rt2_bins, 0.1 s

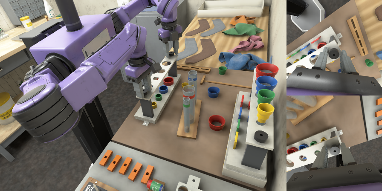R 335 -94 152, 0 0 -100, -32 -95 0, 38. L 376 202 153, 0 0 -100, 76 65 0, 37. Base. Camera 579 -599 583, -35 70 -63, 93 32 -16

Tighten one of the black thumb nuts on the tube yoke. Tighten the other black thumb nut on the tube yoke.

0 128 128 128 128 128 167 153 128 128 128 128 128 168 156 128 128 128
